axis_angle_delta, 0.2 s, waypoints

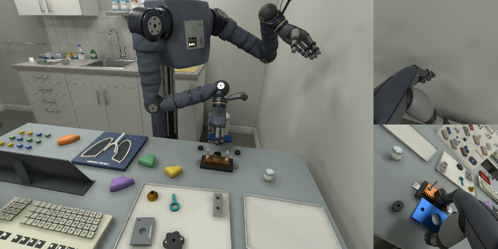R 347 -84 66, 0 0 -100, 52 -86 0, 51, tips 15 15 124, 24 81 125, 6 81 125, -10 42 56, -22 42 51. L 531 183 420, 60 -45 -66, -50 -86 13, 96, tips 15 12 123, 21 -106 124, 4 -106 125, -13 -107 122, -28 -104 102. Base. Camera 758 -741 535, -60 65 -46, 73 68 0

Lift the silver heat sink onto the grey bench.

right position: 0.0 -0.1 -3.5; rotation: 0.87 0.48 0.10 0.2; gripper: 3.6; thumb: 0.1 1.8 -0.3; index: -0.1 -0.9 -0.1; middle: 0.0 -0.8 -0.2; ring: -0.1 0.0 0.0; little: 0.1 -0.1 0.1
left position: 0.0 0.0 0.0
base: 0.0 0.0 0.0
